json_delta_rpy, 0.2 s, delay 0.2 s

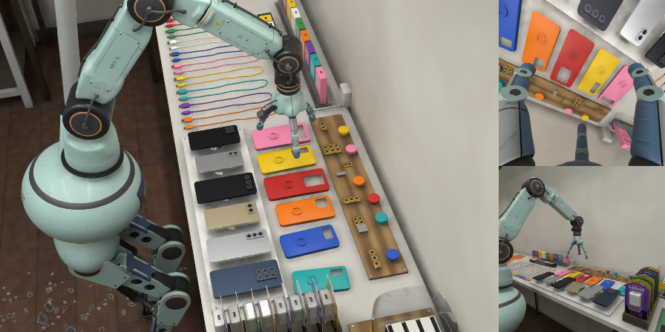R 469 -79 173, 0 0 -100, -1 100 0, 142, tips 0 -82 147, 71 41 147, -71 41 147. Base. Camera 210 -1424 1458, 8 69 -72, 98 -17 -6

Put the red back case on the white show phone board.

{"arm": {"position": {"x": 8.9, "y": -7.1, "z": -41.9}}}
